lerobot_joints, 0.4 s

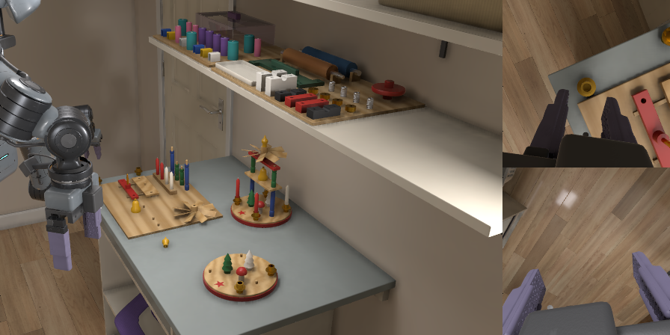R joints 141 -7 133 76 74 57 -147, 541 -374 503, 0 0 -100, 0 -100 0, 94. L joints -5 14 93 102 23 -94 -16, -41 767 138, -6 39 -92, 99 15 0, 37. Torso joints 608. Base. Camera 1001 -1143 1043, -19 89 -41, 97 22 4
{"right_j1.pos": 141.4, "right_j2.pos": -7.2, "right_j3.pos": 132.6, "right_j4.pos": 76.2, "right_j5.pos": 73.6, "right_j6.pos": 56.7, "right_j7.pos": -147.3, "right_grip.pos": 100, "left_j1.pos": -4.6, "left_j2.pos": 13.6, "left_j3.pos": 93.4, "left_j4.pos": 102.4, "left_j5.pos": 23.0, "left_j6.pos": -93.6, "left_j7.pos": -16.5, "left_grip.pos": 40, "t1.pos": 607.7, "forward.pos": 0.0, "left.pos": 0.0, "turn_left.pos": 0.0}

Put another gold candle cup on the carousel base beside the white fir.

{"right_j1.pos": 141.4, "right_j2.pos": -7.2, "right_j3.pos": 132.6, "right_j4.pos": 76.2, "right_j5.pos": 73.6, "right_j6.pos": 56.8, "right_j7.pos": -147.2, "right_grip.pos": 100, "left_j1.pos": -3.9, "left_j2.pos": 14.2, "left_j3.pos": 93.7, "left_j4.pos": 99.7, "left_j5.pos": 22.7, "left_j6.pos": -92.3, "left_j7.pos": -16.8, "left_grip.pos": 40, "t1.pos": 607.7, "forward.pos": -0.2, "left.pos": 0.3, "turn_left.pos": 0.0}
